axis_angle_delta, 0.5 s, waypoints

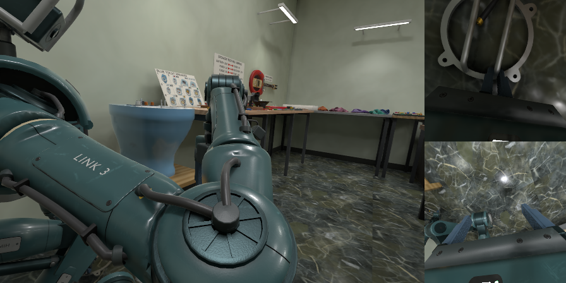R 346 -298 657, -1 0 -100, 0 -100 0, 110. L 190 441 30, 24 31 -92, 75 -66 -3, 10. Base. Camera 84 -603 846, 61 77 -18, 79 -61 5

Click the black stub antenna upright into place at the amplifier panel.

right position: 0.0 0.0 0.0; rotation: 0.34 0.12 0.93 0.1
left position: 0.0 0.0 0.1; rotation: 0.93 -0.36 0.05 0.5; gripper: 0.0
base: 4.2 -6.3 10.3
